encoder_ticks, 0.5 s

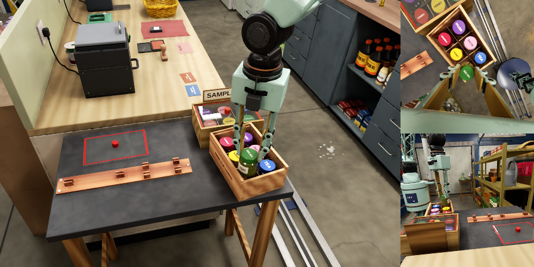R joints -39 37 110 0 34 75, 588 459 157, -1 0 -100, -59 -81 1, 47. Torso joints 164. Base. Camera 7 737 740, 75 -17 -64, -22 -98 0
1599,2469,3295,2049,2431,2905,47,164,0,0,2048

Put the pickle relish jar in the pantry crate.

1599,2517,3308,2049,2368,2905,39,164,0,0,2048
